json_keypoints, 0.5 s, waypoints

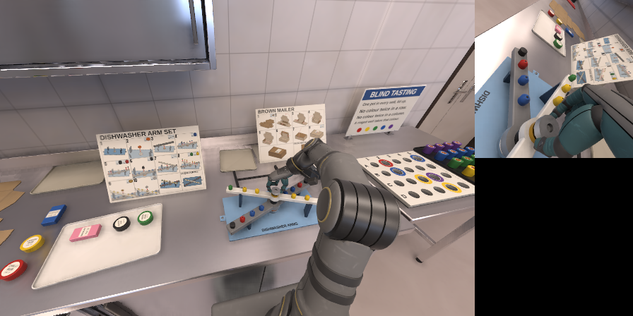R 439 -92 118, 0 -1 -100, 33 95 -1, 16, tips 12 18 104, 14 56 105, 6 36 57. Base. Camera 25 140 619, 78 -16 -61, -20 -98 0
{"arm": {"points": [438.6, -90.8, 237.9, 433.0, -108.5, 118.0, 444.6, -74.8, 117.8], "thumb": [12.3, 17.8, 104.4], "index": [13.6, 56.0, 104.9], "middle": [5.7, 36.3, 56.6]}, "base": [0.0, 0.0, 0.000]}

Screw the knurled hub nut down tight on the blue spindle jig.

{"arm": {"points": [438.3, -90.7, 238.6, 427.6, -92.1, 118.6, 448.2, -90.9, 118.6], "thumb": [14.6, 29.3, 102.4], "index": [13.9, 47.7, 102.8], "middle": [5.7, 36.8, 53.0]}, "base": [0.0, -0.2, 0.000]}
